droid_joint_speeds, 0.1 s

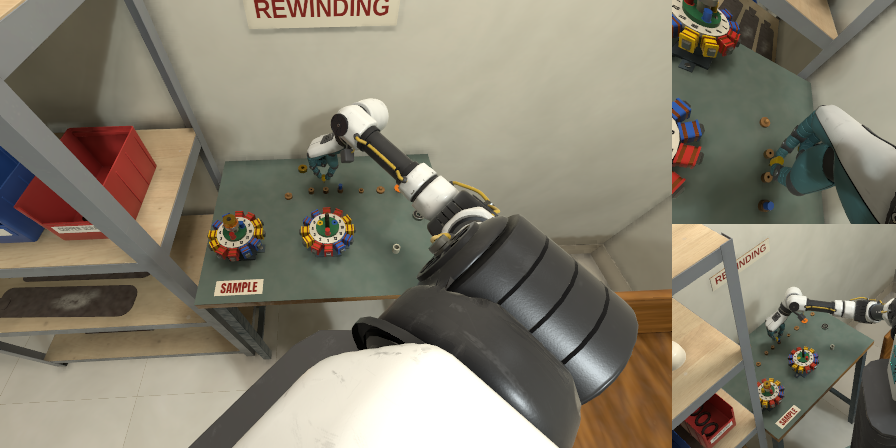R joints 13 44 87 62 -68 -34, 479 -442 917, 1 -1 -100, 87 49 0, 0, tips 15 35 124, 16 56 125, 7 44 68, -10 40 60, -21 40 54. Torso joints 436. Base. Head -45 55. Camera 43 -57 1528, 40 -40 -82, -71 -71 0

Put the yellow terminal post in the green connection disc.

[-0.12, 0.22, 0.42, 0.71, -0.55, -0.85, 1.00, 0.000, 0.000, 0.000, 0.000, 0.000, 0.000, 0.000, 0.000, 0.000, 0.000, 0.000, 0.000, 0.000, 0.000, 0.000, 0.000, 0.000, 0.000, 0.00, 0.00, 0.00]
